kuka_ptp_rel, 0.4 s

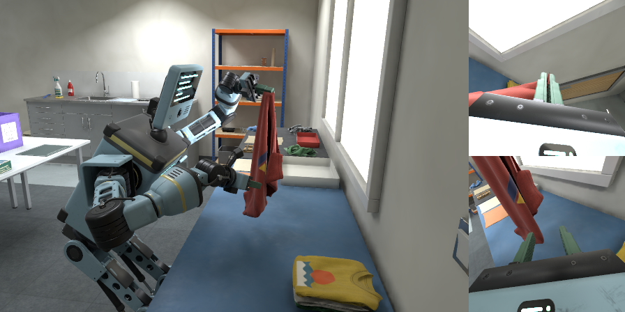R joints 126 68 -76 120 105 -37 -6, 533 -167 256, 50 77 -40, 84 -54 0, 49. L joints 153 38 -69 103 64 -59 -76, 568 83 543, 87 -49 -10, -22 -55 80, 4. Torso joints 315. Base. Camera 662 -1271 662, -16 95 -27, 99 17 2

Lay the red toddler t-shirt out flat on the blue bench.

R: PTP_REL {A1 -0.82, A2 2.39, A3 1.95, A4 0.35, A5 4.51, A6 -0.16, A7 -4.21}
L: GRIP(5.7)
